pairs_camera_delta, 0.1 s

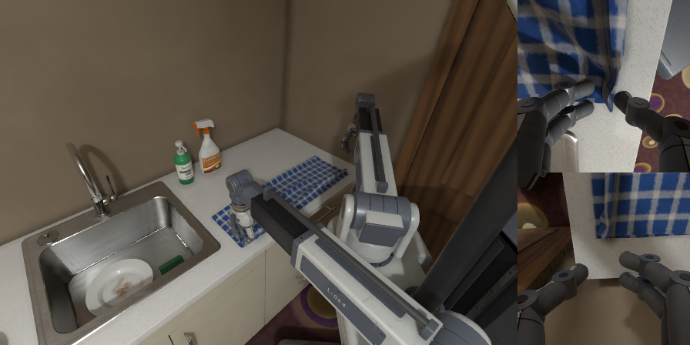R 429 -92 1208, 0 80 60, -66 -45 60, 30, tips 0 -24 145, 12 23 147, -12 23 146. L -54 226 925, 1 80 60, 66 45 -60, 19, tips 0 19 145, 12 -17 147, -12 -17 146. Camera 1675, -1 -80 -60

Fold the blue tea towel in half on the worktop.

R: position x=+0 y=+0 z=+0 grip=+1 thumb thumb_x=+0 thumb_y=+0 thumb_z=+0 index index_x=+0 index_y=+1 index_z=+0 middle middle_x=+0 middle_y=+0 middle_z=+0 | L: grip=+8 thumb thumb_x=+0 thumb_y=+4 thumb_z=+0 index index_x=+0 index_y=-5 index_z=+0 middle middle_x=+0 middle_y=-4 middle_z=+0
